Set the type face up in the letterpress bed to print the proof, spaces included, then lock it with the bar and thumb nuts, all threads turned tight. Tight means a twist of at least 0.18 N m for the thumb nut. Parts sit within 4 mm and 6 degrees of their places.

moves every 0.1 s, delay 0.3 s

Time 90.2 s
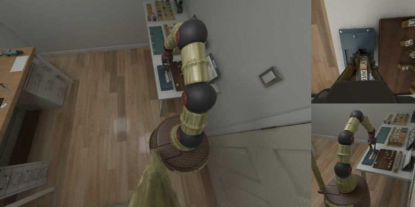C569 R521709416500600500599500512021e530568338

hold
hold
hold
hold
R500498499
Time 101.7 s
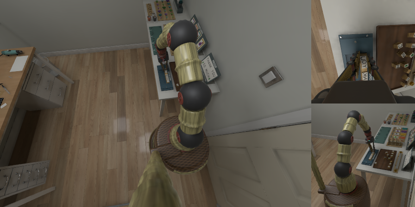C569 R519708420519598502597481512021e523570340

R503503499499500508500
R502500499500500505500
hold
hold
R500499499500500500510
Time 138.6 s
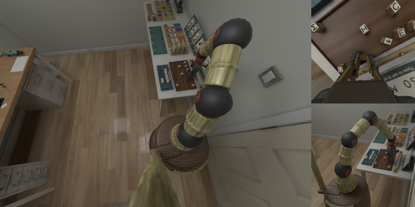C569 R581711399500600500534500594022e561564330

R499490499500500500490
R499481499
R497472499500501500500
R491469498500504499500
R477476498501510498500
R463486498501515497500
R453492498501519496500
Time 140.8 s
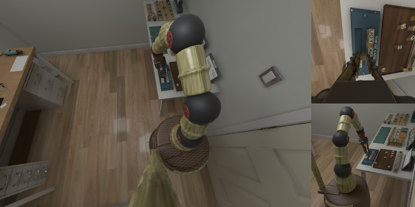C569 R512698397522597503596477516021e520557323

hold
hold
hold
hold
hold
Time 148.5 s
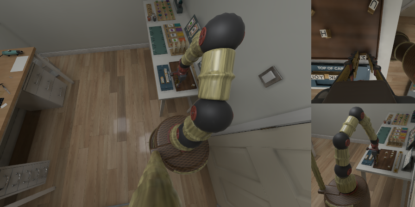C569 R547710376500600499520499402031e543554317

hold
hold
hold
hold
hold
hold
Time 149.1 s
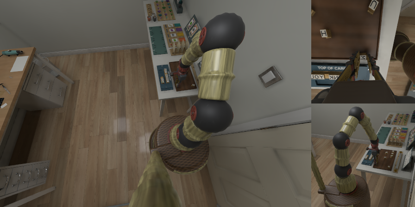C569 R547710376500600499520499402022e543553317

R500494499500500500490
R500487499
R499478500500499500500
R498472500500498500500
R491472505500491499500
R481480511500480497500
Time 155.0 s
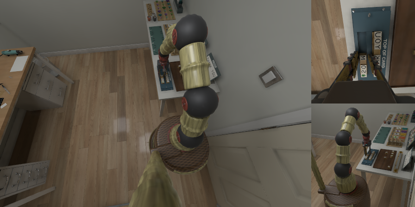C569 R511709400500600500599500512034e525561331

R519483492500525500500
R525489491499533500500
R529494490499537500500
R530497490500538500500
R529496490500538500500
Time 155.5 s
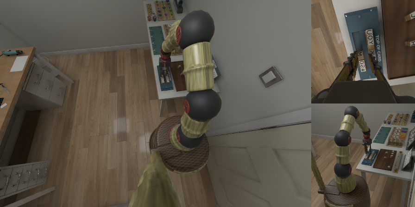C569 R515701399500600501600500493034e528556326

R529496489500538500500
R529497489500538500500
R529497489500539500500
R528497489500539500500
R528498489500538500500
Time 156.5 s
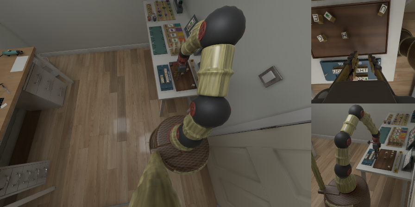C569 R546699389500600500504500400034e543551319

R528500489500538500500
R528501489500538500500
R528501489500539500500
R528501489500539500500
R527501489499538500500
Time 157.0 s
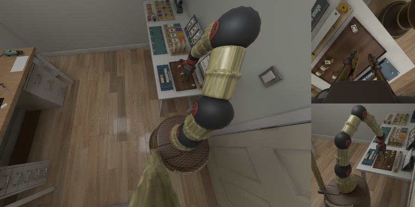C569 R562699384500600500437500423034e550550316

R526501489499536499500
R524502491500532499500
R520503492500528499500
R514505494500520499500
R508507496500512499500
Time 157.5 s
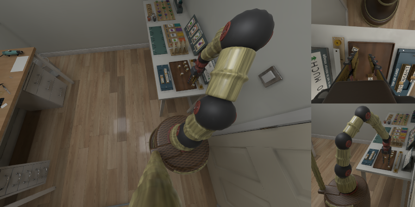C569 R577701378499600499401499484034e557550314

R503504497500506500500
hold
R500498499
hold
hold
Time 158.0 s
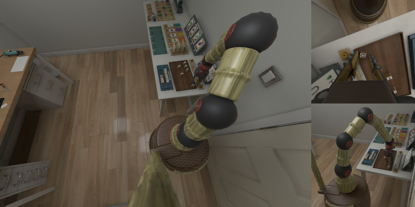C569 R584704376499600499402499518034e561552315

hold
R498498499
R497498498
Re500497504
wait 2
R500502499
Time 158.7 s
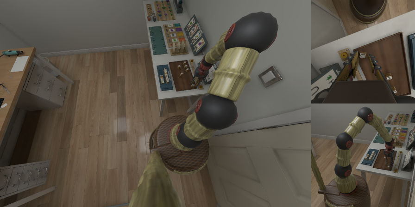C569 R583704376499600499402500518034e561552315

R500506499
R500509499
R499510499
R499509499
R499506499
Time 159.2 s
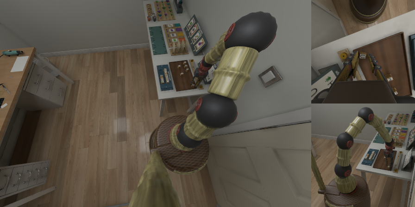C569 R583706376499600499402499518034e562553316

R500503499
hold
hold
hold
R499498499501500500482
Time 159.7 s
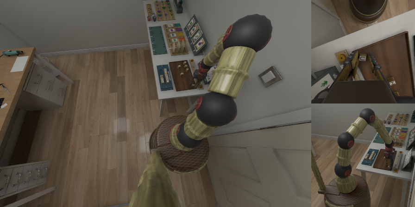C569 R584711376499600499402499518034e563555319

hold
hold
hold
hold
hold
hold
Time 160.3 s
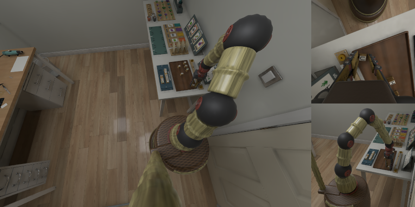C569 R583711376499600500402499518034e563555319

hold
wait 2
R499493498500500499490
R499485498
R498476500500498500500
R496470501500495500500
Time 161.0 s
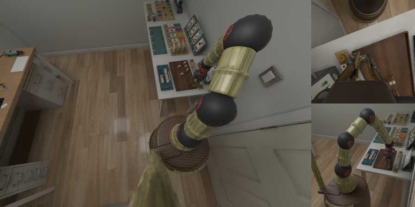C569 R583711376499600500402499518022e563555319

R489474504500486499500
R479483507499474498500
R472491510499466498500
R471494512499464498500
R471496511499463498500
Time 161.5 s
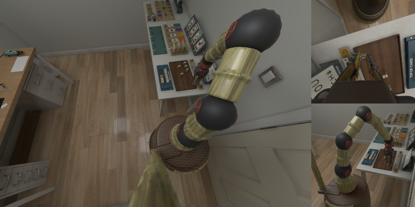C569 R581699377501600501400501507021e559549313

R471496510499463498500
R471496510499463498500
R470496510498463498500
R470497511498463497500
R471498511498463497500
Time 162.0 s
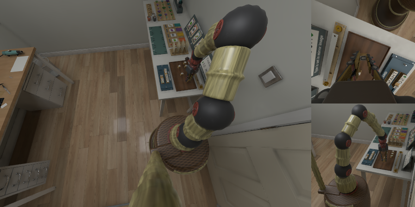C569 R566697383505600500418504443021e550548315

R471498510497463498500
R471498510496463498500
R471498511496463497500
R471498511496463497500
R471499510496463498500
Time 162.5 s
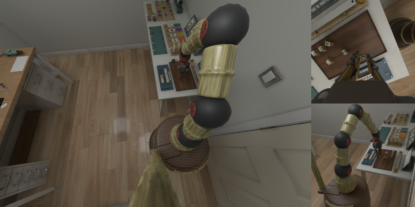C569 R550696389510599501476503403021e541549318

R472499510496463498500
R472500510495463497500
R471500511495463497500
R471500512494463497500
R472501511494463497500
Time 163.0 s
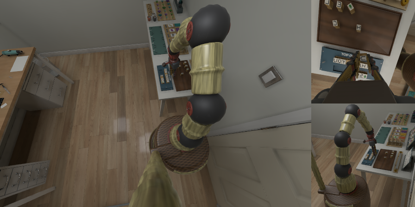C569 R535696395515599501545494411021e533551321

R472501511494464497500
R473501510494465497500
R475501509494468498500
R479503507494472498500
R485504506496479499500
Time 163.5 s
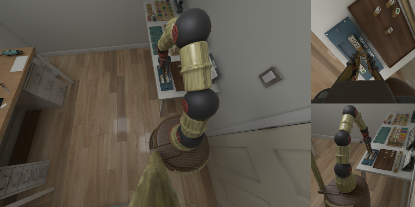C569 R519697401520598502591482462021e523556326

R490507504498486499500
R495506502499492500500
hold
R501499499500499500500
hold
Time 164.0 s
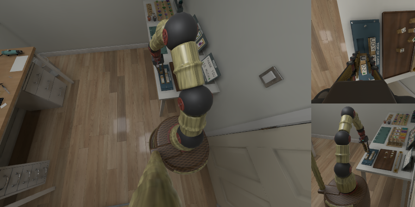C569 R508700406522597503597477509021e517560330

hold
hold
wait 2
R503498500
hold
hold
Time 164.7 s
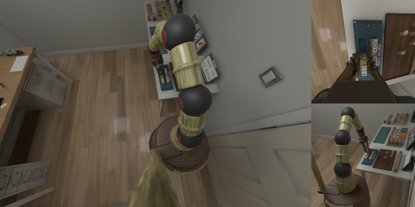C569 R508701406523597503597477512021e516561331

hold
R501503499
R502507499
R503509500
R503508500
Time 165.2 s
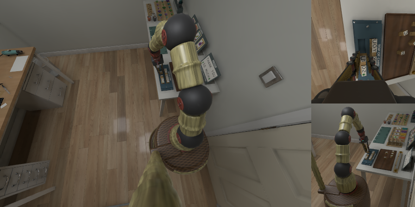C569 R508701406523597503597477512021e517561331

R503506499
R503503499
R502502499
R502503499500500501500
R501503499500500504500
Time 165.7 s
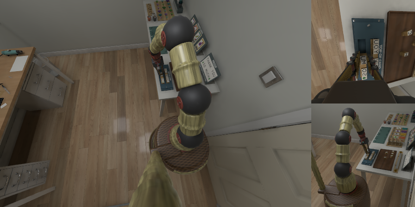C569 R509706406523597503597477512021e516563333

R502501498499500508500
R504501497498500511500
R504502497498500512500
R504503498499500510500
R504503499500500508500
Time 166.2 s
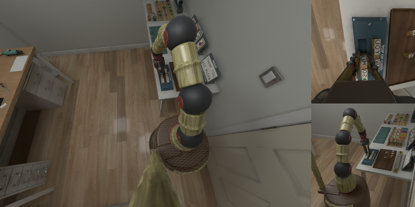C569 R510708406515599502598485512021e519564333

hold
R502502499500500501500
hold
hold
R501502499500500500510
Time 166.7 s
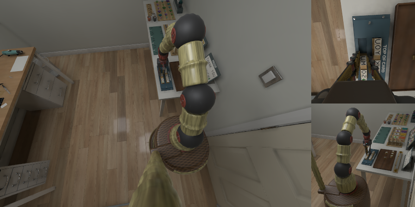C569 R510709406500600501599500512021e525563334

hold
hold
hold
R501499499
hold
R501498498
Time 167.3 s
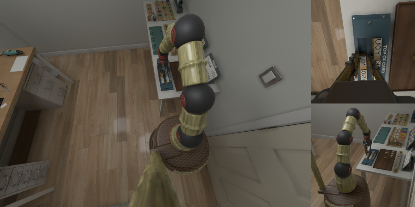C569 R510710405500600500599500512030e525563335

R501491498
R502483500
R507476504500498500500
R516476507500497500500
R528482515500495500500
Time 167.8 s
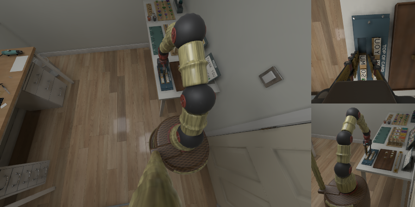C569 R511708405500600500599500512031e525562333

R539489521500492500500
R544494525500491500500
R545496524500491499500
R544498524500491499500
R543500523500491499500
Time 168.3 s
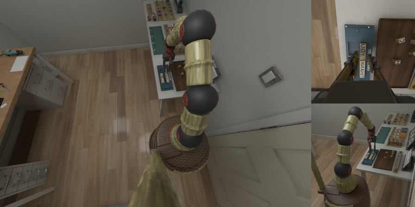C569 R524699413500600500598500522031e531560333

R541502522500492499500
R538503521501493499500
R529504516501494500500
R521504511501496500500
R513506506501497499500
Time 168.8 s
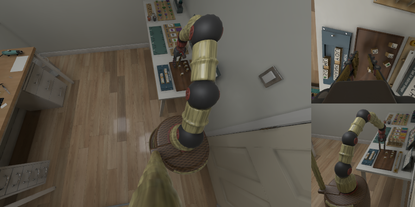C569 R547700426500600499593500538031e543567340

R508507503
R503504501
hold
hold
hold
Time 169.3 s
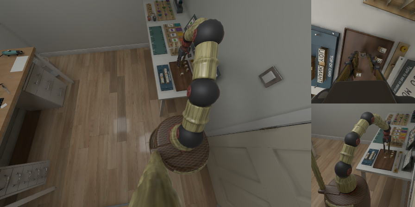C569 R556704431500600500590500543031e548573345

hold
hold
R498498499
R497498498
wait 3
R499502499500499500500
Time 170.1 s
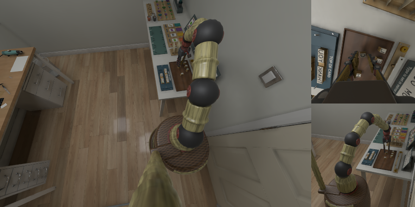C569 R556704431500600500590500543031e548573345

R499507499
R499510499
R499510499
R499508499
R499507499
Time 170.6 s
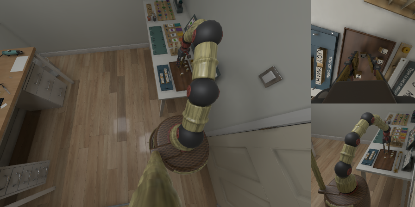C569 R556707431500600500590500544031e548574346

hold
hold
hold
hold
R500499498500500500485
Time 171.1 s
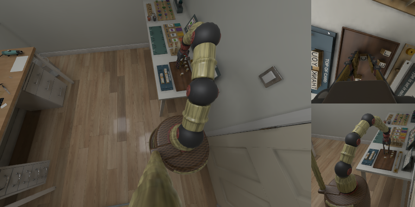C569 R555711431500600500590500544031e548577347

hold
R499498499
hold
hold
hold
hold
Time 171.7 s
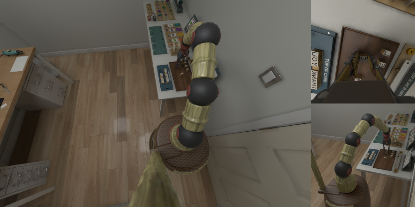C569 R555711431500600500590500544028e548577347

hold
R500497499
R500490499500500500490
R499480498
R496471497500501499500
R491468495500502499500
R478475490500504497500
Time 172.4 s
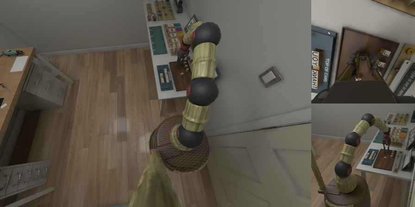C569 R556710431500600500590500544022e548576347

R464485484501507495500
R454492480501508494500
R451494478501509494500
R452496477501510495500
R452498478502509495500
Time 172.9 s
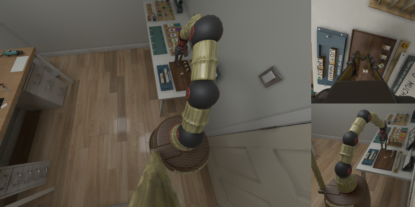C569 R546698427504600501592495538021e541567340

R453501479502509495500
R456503480501509495500
R465504484501507496500
R475505488501505497500
R484507491501503499500
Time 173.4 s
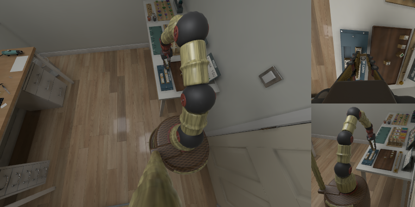C569 R521697416516599503596483521021e525561334

R491507494501502500500
R496504497
Re496503508
R501498500500500500500
hold
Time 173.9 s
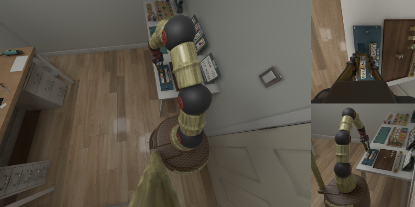C569 R508700410522597503597477512021e517563332

R501498499
hold
hold
hold
R502498500
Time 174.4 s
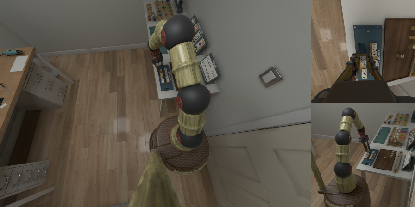C569 R507701410522597503597477512021e516563333

R503499500
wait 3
R502502500
R502506500
R502509500
R503508499
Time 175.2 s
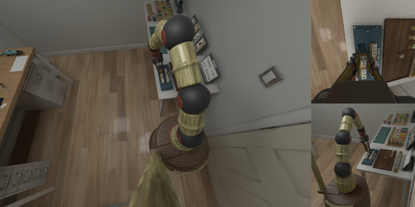C569 R508701410522597503597477512021e516563333

R503506499
R503504499
R503503499
R502503498
R501502498500500504500
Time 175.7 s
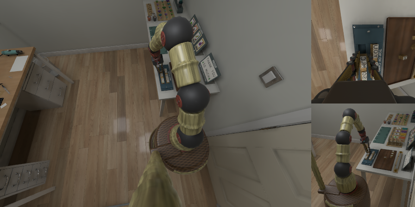C569 R508706410522597503597477512021e516565335

R502501498499500508500
R504501498498500511500
R504502498499500512500
R504503498499500511500
R504503498499500508500
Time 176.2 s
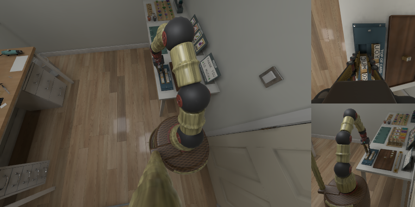C569 R509708410517598502598483512021e519565335

R503501499499500504500
hold
hold
R502500498500500500510
hold
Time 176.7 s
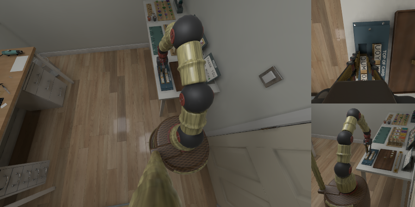C569 R510709410500600500599500512021e525565336

hold
hold
hold
R501499499
R500496500
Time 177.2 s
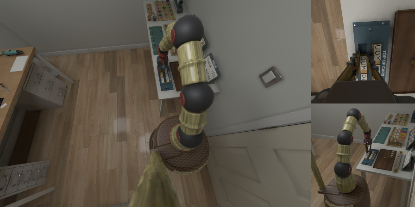C569 R510709410499600500599501512021e525565336

R500489499
R503480499
R514477499500499500500
R528478499500498500500
R543485498500498500500
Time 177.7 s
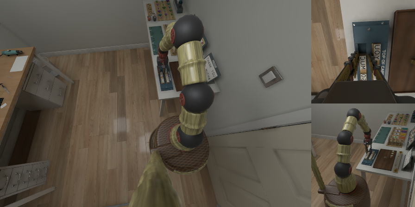C569 R510708409500600500599500512031e525564336

R553490498500497500500
R557496498500497499500
R556498499500497499500
R554501498500497499500
R551503498500497499500
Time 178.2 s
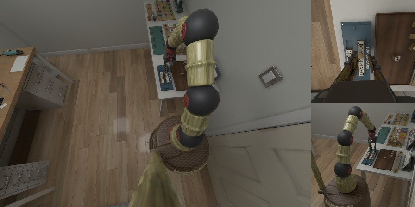C569 R527699409500600500599500516031e534558332

R542504498500497499500
R530505498500498499500
R519507499
R512508499500499499500
R505505499
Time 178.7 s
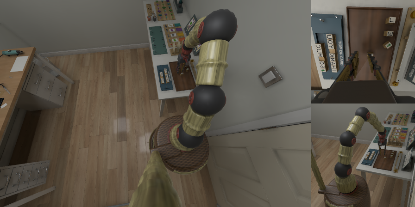C569 R554701409500600500598500521031e547559332

hold
hold
hold
hold
hold
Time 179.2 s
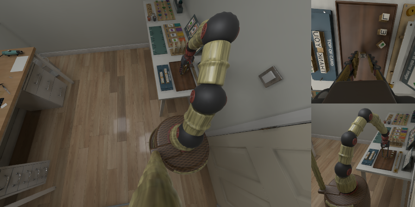C569 R561704409500600500597500523031e550561333

R499498498
R498498498
hold
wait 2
R499502499
R499507499
